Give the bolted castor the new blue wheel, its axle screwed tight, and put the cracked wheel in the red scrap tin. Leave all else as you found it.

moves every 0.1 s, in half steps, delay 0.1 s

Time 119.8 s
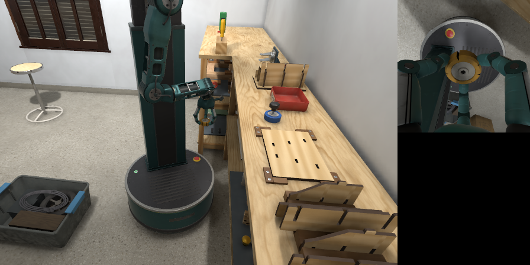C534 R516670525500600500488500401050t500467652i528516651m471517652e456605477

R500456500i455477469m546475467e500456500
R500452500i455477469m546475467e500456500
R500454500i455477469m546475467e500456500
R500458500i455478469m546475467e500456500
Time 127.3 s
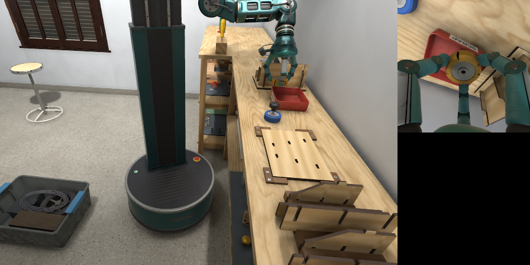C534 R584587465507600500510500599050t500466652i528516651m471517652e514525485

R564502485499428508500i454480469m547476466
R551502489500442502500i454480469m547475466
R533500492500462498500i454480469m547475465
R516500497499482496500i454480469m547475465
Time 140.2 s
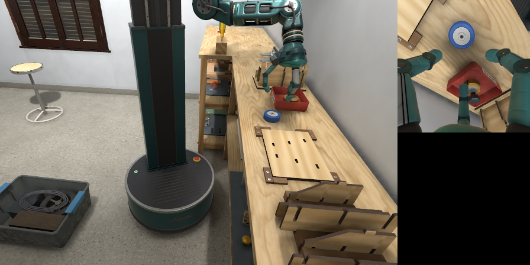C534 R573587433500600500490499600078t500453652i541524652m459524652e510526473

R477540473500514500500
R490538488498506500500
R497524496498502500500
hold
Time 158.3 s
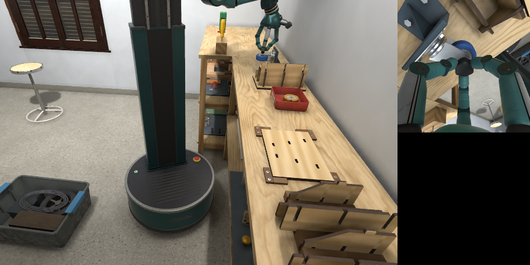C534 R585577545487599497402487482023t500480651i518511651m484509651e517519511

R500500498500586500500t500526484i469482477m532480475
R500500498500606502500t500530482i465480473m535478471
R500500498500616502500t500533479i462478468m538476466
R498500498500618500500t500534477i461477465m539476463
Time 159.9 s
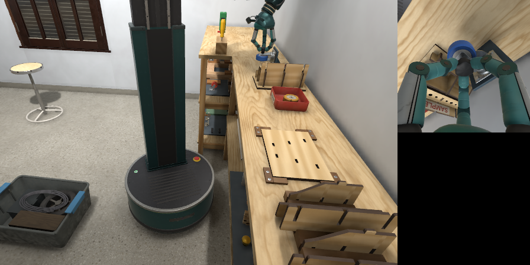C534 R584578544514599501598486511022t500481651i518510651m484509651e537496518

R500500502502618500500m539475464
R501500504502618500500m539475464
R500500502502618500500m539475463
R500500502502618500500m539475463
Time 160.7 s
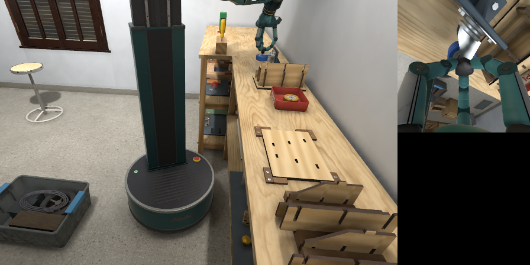C534 R584578544499599486499486401022t500481651i518510651m484509651e525514509

R502500500502604498500m539475463
R500500500500584498500m539475464
R500500502500550498500m539475464
R500500500500520500500t500532480i463478469m537476467
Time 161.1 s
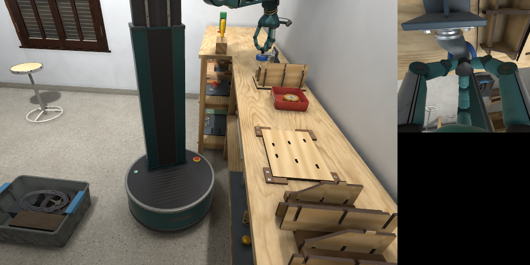C534 R584578545491599490434487426022t500481651i518510651m484509651e518519508

Rt500532479i462478468m538476466
Rt500532480i463478469m537476467
Rt500523488i472484482m528482480
R500498500t500508497i490494496m510493495
R502498498t500499500i500500501m500500501
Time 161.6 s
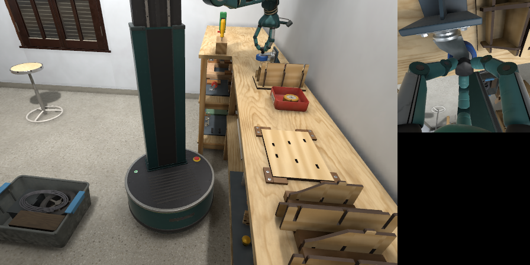C534 R584577545491599490433487427024t500480651i519511651m484509652e518519508

Ri501500500m499500500
R502500500498498500500t500499499i501501499m499500499
R500500500498494500500t500499499i501501499m499500499
R500500500500488500500t500496500i504502500m495503500
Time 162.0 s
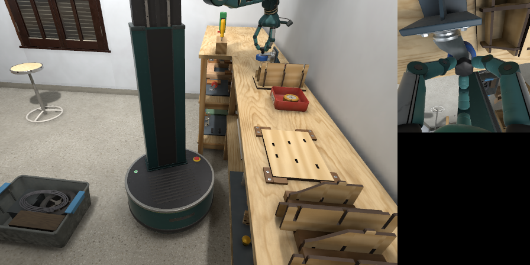C534 R585577545491599489435486426029t500478651i521512651m481511652e519518509

R500500500502472500500t500495501i505503501m494504500
R498500498500450502500t500495501i504502501
R496500499498420502500
R498500500500396500500
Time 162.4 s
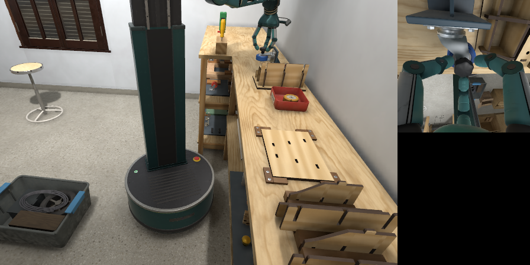C534 R584577544494599487456486411040t500473652i525514652m475514652e520518508

R500500502502386500500
R500500500500382500500
R498498500500382500500
R498498500500382502500
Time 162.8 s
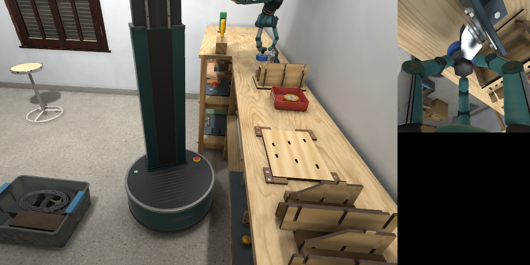C534 R584577544507599487545485412041t500472652i525514652m475515652e528511510

R500498498500382502500
R500498500500382500500
R500500500500384500500
R500500500500384500500
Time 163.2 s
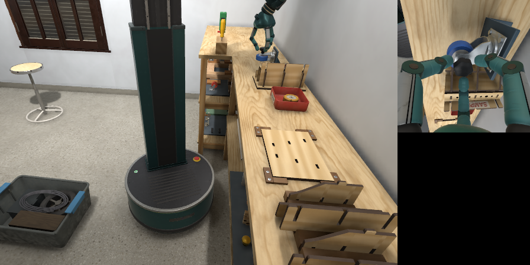C534 R585577544514599497596485476041t500472652i525514652m475515652e535501515

R498498498500382502500
R498498498498382500500
R500498498498382500500
R500500500500382500500
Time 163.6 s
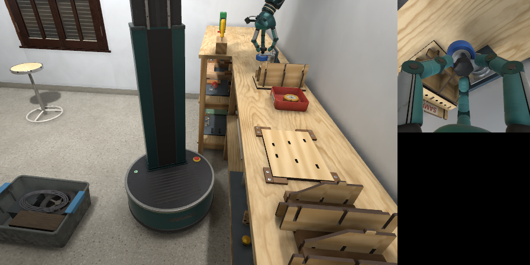C534 R584577544513599507587486547041t500472652i525514652m475515652e538495519

R500500500500382500500
R500500500500382498500
R502500500500382498500
R500500500498382500500
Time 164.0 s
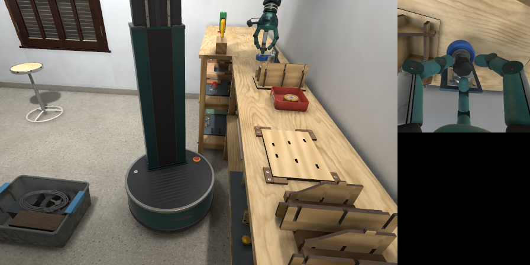C534 R585577544503599514521485597041t500472652i525514652m475515652e532501521

R500500502498382500500
R500500502500382498500
R500500500500384498500
R500500500500384498500
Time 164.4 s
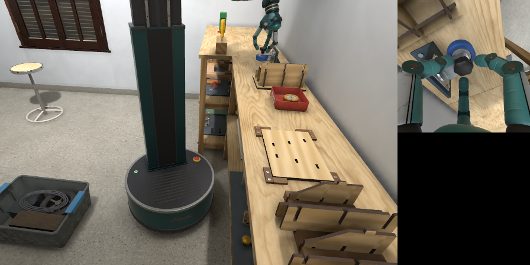C534 R585577544490599510433486573041t500472652i525514652m475515652e522512517

R500500500500390500500
R500502500500404500500
R500500500502442500500
hold
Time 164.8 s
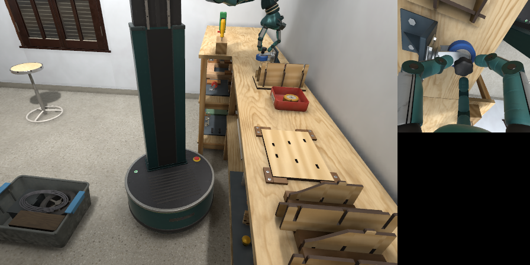C534 R585577544486599502403486520041t500472652i525514652m475515652e519516513

R500500498500498500500
hold
Rt500502500i498499500m501499500
R500500500500498500500t500504500i496498500m503498500
R500500500500496500500t500504500
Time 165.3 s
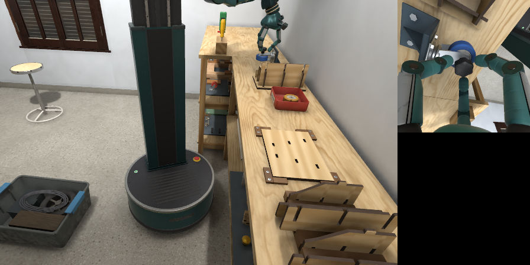C534 R585577544486599502402486516039t500473652i524514652m475514652e519517513

Rt500504500i496498500m503498500
Rt500504500i496498500m503498500
R500500500500502500500t500504500i496498500m503498500
R500500500500508500500t500504500i496498500m503498500
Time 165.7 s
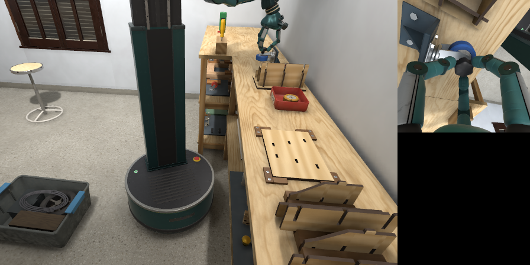C534 R585577544486599502402486515030t500478652i520511652m479512652e519517513

R500500500500528500500t500499500i501500500m503498500
R498500498500550500500m503498501
R498502498500580500500t500508497i489494495m508495496
R498502498500604500500t500523489i473484483m524486484
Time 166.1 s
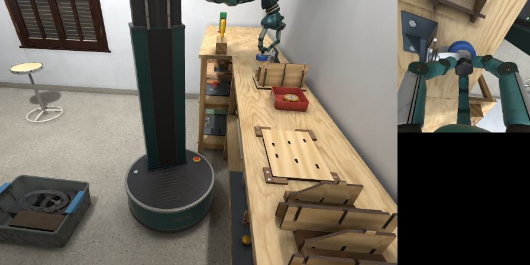C534 R585577544487599506409486539028t500477652i520511652m481511653e520515514

R498500498500616500500t500531483i465480474m533481474
R498500500500618500500t500533480i463479470m536479471
R498498500500618500500t500535477i461477466m538478466
R498498500500618500500t500536475i459476463m540477464
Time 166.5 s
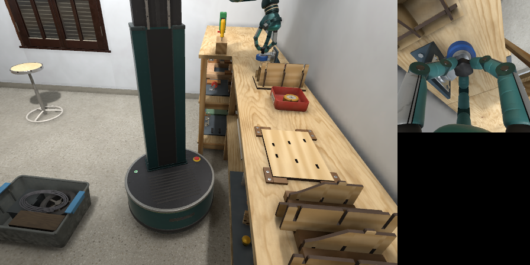C534 R584578544496599513468486594023t500480652i517510651m483510651e526508519

R498498502500618502500
R498498502500618502500t500536476
R498498502500618500500
R500498502502618500500
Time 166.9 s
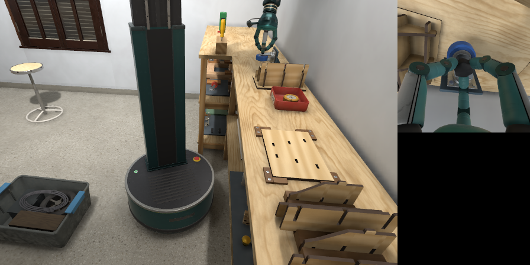C534 R584578544506599512540486591023t500480651i517510651m483510651e533500521

R500498502502618500500
R500498502502618500500
R500498502500616500500
R502498502502616500500
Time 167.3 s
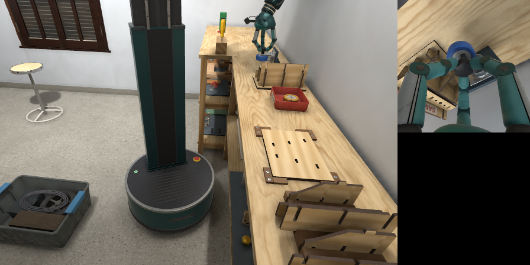C534 R584578544514599502597486520023t500480651i517510651m483510651e538496518

R502498502502618500500
R502498502502618498500
R502498502500618498500
R502498502500618498500
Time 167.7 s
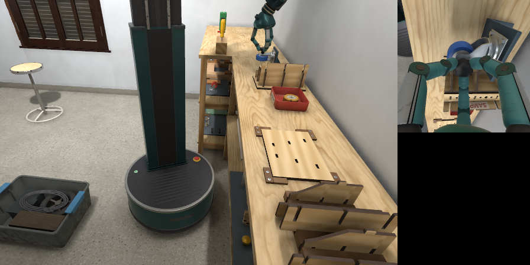C534 R584578544511599491579486440023t500480652i517510651m483510651e532506512

R502498502502618500500
R502498500502618498500
R502498500500618498500
R502498500500616498500
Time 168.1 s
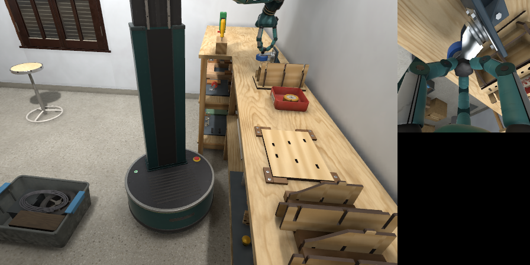C534 R584578544502599486517486402023t500480652i517510651m483510651e526513509

R502498500500612500500
R502498500500600500500
R502498500500562498500
hold
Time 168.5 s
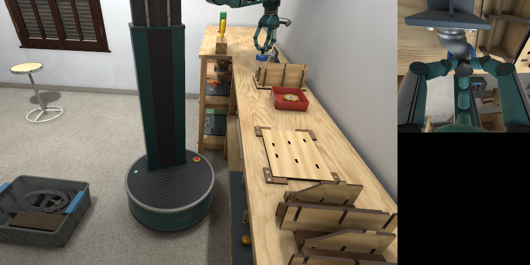C534 R585578544491599489443486419023t500480651i517510651m483510651e520518508

hold
hold
Rt500520490i476486485m523486485
Rt500499500i499500500m501500500
Ri501500500m499500500
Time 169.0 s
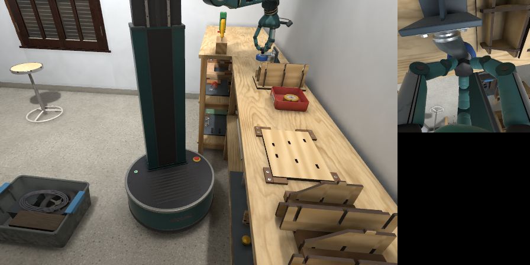C534 R585578544492599490434487426025t500479652i518510652m482510652e519519508

R500500500498498502500t500499500i501500500m499500500
R500500500498494502500t500499499i501500499m500500499
R498500500500488502500t500498499i501501499m499500499
R498500500500470500500t500494500i505503500m496502500
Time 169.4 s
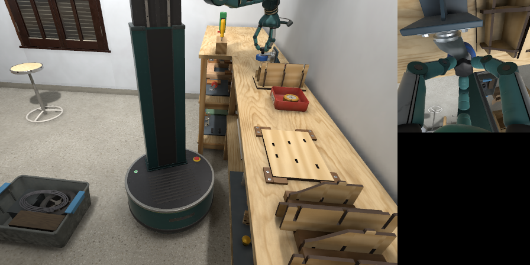C534 R585577544491599489436486424029t500478652i519511652m480512652e519518509

R498500500500448500500i506504500m495503500
R496502499500420500500t500496501i504503501
R498502498500396502500
R498500500500384502500
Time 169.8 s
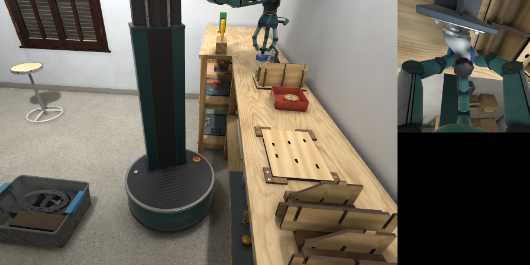C534 R584578544498599486486486402041t500472652i525514652m475515652e523516508

R500498500500382500500
R498500500500382500500
R498500500500382500500
R498498500500382502500
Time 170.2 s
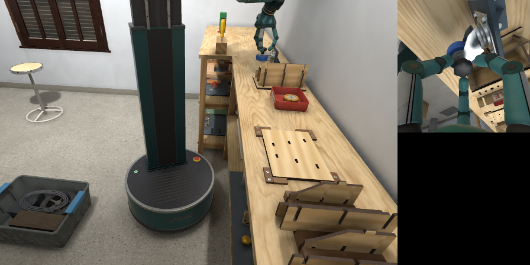C534 R585578544510599489564485425041t500471652i525514653m475515652e530508511

R500498498500382502500
R500498498500384500500
R500500498500384500500
R500500500498382500500
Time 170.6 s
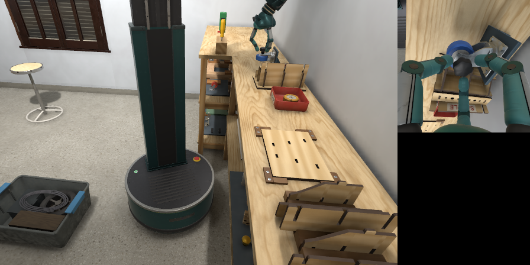C534 R585578544514599500599486498041t500471652i525514653m475515652e537498516

R498498500498382500500
R498498500498382500500
R500500500500382500500
R502500500500382500500
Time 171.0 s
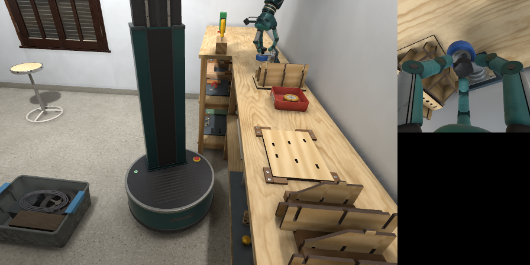C534 R585578544509599511566486574041t500471652i525514653m475515652e537495521

R500500498500382500500
R500500500500382498500
R500500500500382498500
R500500502498384498500
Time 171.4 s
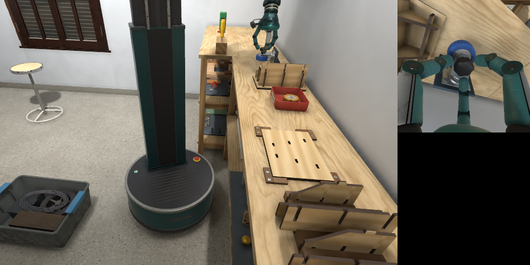C534 R585578544500599515498485599041t500471652i525514653m475515652e530504520

R500500502498384498500
R500500500500382500500
R500500500500382500500
R500500500500390500500
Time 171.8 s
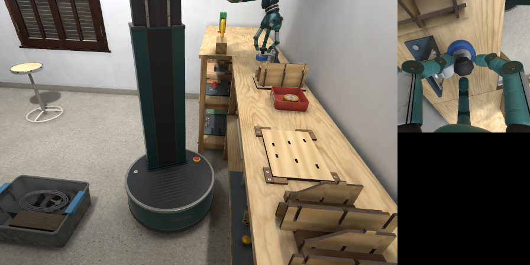C534 R585577544488599508418486556041t500471652i525514653m475515652e521514515

R500500500500406498500
R500500500502442498500
hold
R500500500500496500500
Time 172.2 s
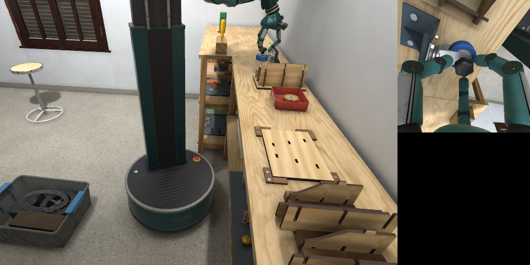C534 R585577544486599502402486515041t500471652i525514653m475515652e518517513

hold
hold
R500500498500488500500t500502500i497498500m501499501
R500500498500478500500t500505500i495497500m503498501
